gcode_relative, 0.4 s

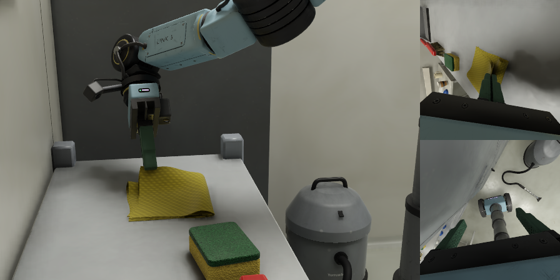R 357 12 1293, 0 0 -100, 0 -100 0, 110. L 318 562 1006, -52 43 -74, 56 -48 -68, 2. Camera -294 1190 1314, 59 -76 -29, -79 -61 -1

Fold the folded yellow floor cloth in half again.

T2 G91 G1 X3.3 Y-0.3 Z-10.3 A0.0 B0.0 C0.0 S0.0
